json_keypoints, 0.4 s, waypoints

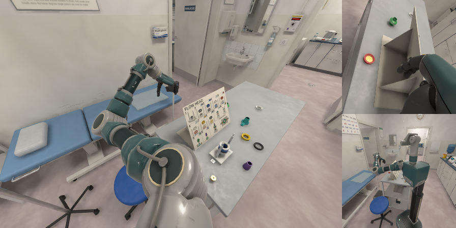R 159 -684 1163, 1 -1 -100, -91 -41 -1, 89, tips 15 -5 124, 24 99 125, 6 99 125, -10 40 66, -22 39 59. Base. Head -83 41. Camera 63 -90 1527, 9 -74 -66, -99 -12 0
{"arm": {"points": [158.0, -682.9, 1282.8, 208.6, -661.0, 1163.1, 109.4, -706.1, 1162.5], "thumb": [15.4, -5.5, 124.2], "index": [23.6, 98.5, 125.1], "middle": [6.0, 98.6, 125.1], "ring": [-9.8, 39.9, 66.1], "little": [-21.6, 39.4, 59.4]}, "base": [0.0, 0.0, 0.000], "head": [-1.451, 0.721]}

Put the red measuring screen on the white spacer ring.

{"arm": {"points": [158.3, -683.0, 1178.6, 209.0, -661.4, 1058.9, 109.4, -705.7, 1058.4], "thumb": [15.4, -5.4, 124.3], "index": [23.6, 98.6, 125.1], "middle": [6.0, 98.9, 124.6], "ring": [-9.9, 40.0, 66.2], "little": [-21.9, 39.7, 58.6]}, "head": [-1.449, 0.721]}
